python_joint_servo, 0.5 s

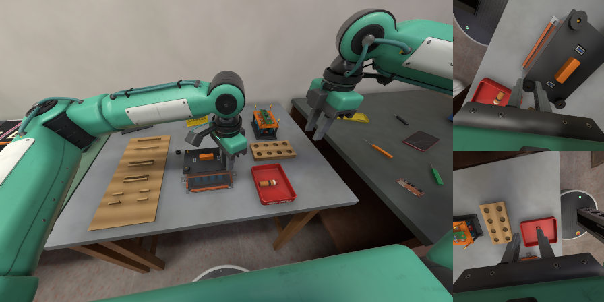R joints 129 64 -103 123 -64 100 -31, 429 -298 204, 0 0 -100, -100 0 0, 31. L joints 94 11 -78 110 98 -100 -148, 426 -57 116, 0 0 -100, 92 38 0, 21. Torso joints 523. Base. Head -8 45. Camera 135 -14 457, 70 -10 -71, -14 -99 0
right.servo_j([2.252, 1.108, -1.792, 2.139, -1.108, 1.743, -0.539])
right.gripper.move(0.031)
left.servo_j([1.646, 0.191, -1.367, 1.916, 1.707, -1.746, -2.576])
left.gripper.move(0.021)
torso.move(0.523)
base.move(0.000, 0.000, 0.000)
head.move(-0.144, 0.779)

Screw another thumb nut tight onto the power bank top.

right.servo_j([2.252, 1.108, -1.792, 2.138, -1.107, 1.744, -0.539])
left.servo_j([1.646, 0.191, -1.366, 1.919, 1.701, -1.747, -2.618])
left.gripper.move(0.036)
head.move(-0.142, 0.779)
